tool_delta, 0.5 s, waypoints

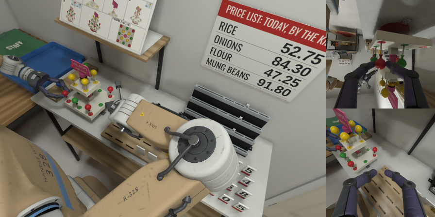R -104 546 459, -20 64 74, 97 0 26, 17, tips 0 -17 146, 0 17 146. L -382 643 571, 90 36 -25, 23 8 97, 23, tips 0 20 146, 0 -20 147. Base. Camera 1617, 9 77 63, 99 -12 0

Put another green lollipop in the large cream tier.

R500500500500500500501t500500500i500500500 L502509473497510504514t500507500i500493500 B500500500
